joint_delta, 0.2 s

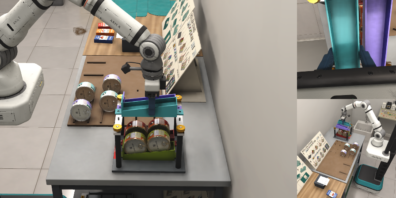R joints 20 38 85 0 57 -20, 631 -210 229, 0 0 -100, 0 100 0, 53. Torso joints 610. Base. Camera 616 -1439 1044, 0 84 -54, 100 0 1

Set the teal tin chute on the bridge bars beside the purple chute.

R499511510500479501495 B500500500
